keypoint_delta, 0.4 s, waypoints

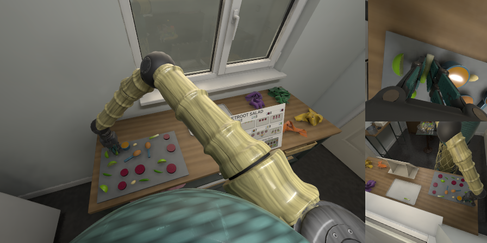R -428 786 466, 0 100 0, 95 0 30, 15. Base. Head -15 48. Camera 816, 0 74 67, 100 0 0

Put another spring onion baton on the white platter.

R503459502505500501496500498 B500500500
